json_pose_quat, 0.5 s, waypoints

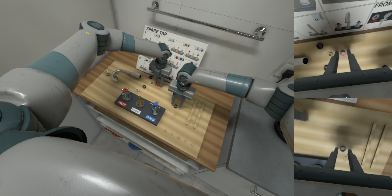R 571 38 48, 0 0 -100, -10 -100 0, 37. L 684 197 31, 0 0 -100, -10 -100 0, 32. Base. Head 24 56. Camera 122 30 737, 50 23 -84, 41 -91 0
{"right": {"position": [0.571, 0.038, 0.048], "rotation": [0.001, 0.999, -0.049, -0.001], "gripper": 0.037}, "left": {"position": [0.684, 0.197, 0.031], "rotation": [0.001, -0.999, 0.049, -0.001], "gripper": 0.032}, "base": [0.000, 0.000, 0.000], "head": [0.423, 0.983]}

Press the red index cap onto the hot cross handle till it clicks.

{"right": {"rotation": [-0.001, 0.999, -0.052, 0.000]}, "left": {"position": [0.684, 0.197, 0.040], "rotation": [-0.001, -0.999, 0.048, -0.002], "gripper": 0.007}}
